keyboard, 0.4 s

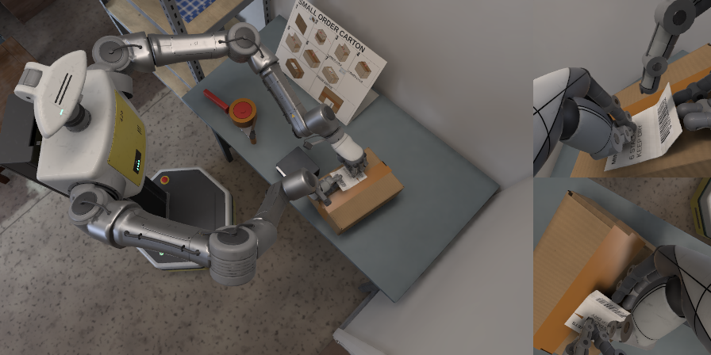R 144 1217 388, 75 43 51, -35 90 -24, 24, tips 15 31 134, 25 71 135, 6 72 136, -11 71 131. L 208 1246 432, 24 95 -22, -71 32 63, 0, tips 19 -53 130, 26 -58 137, 6 -47 131, -11 -56 132. Base. Camera 1374, -7 95 32, 100 7 0

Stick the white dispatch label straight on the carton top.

R> a38 r29 s43 x1 middle 0 -1 0 L> thumb -2 13 6 index 2 -8 4 middle 0 -2 1
